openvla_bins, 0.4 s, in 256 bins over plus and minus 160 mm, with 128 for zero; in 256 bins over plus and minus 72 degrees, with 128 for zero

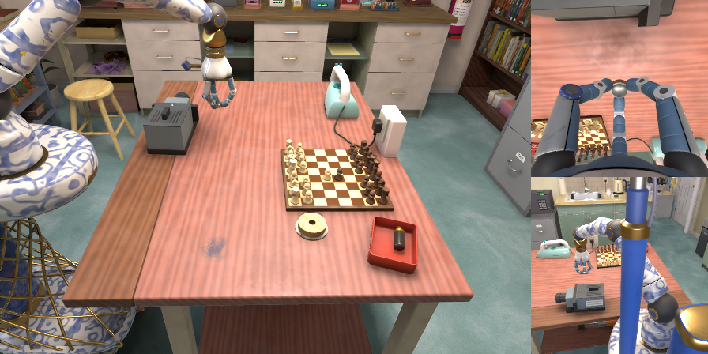R -148 -235 1141, -2 79 61, 56 -50 66, 21, tips 0 -19 146, 16 9 146, -16 8 145. Base. Camera 637, 2 -79 -61

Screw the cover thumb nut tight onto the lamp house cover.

91 101 115 130 63 78 12 128 128 128 128 128 128 128 129 128 128 128 128
